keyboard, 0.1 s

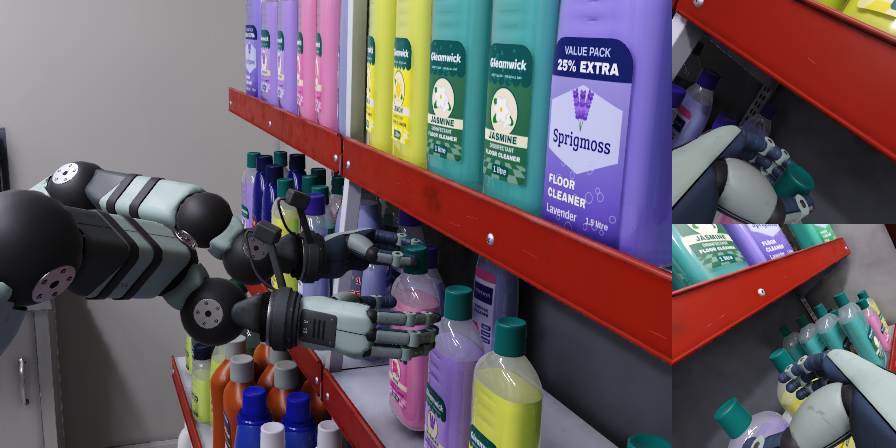R 79 296 828, 84 9 53, 54 0 -84, 59, tips 13 4 104, 18 76 105, 3 75 105, -10 76 102. L 100 283 1002, 92 9 -38, -38 1 -93, 25, tips 13 -20 104, 18 -57 105, 3 -58 105, -10 -58 102. Camera 513, 0 24 97, 100 -1 0

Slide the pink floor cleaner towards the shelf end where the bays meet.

L> a5 w6 x15
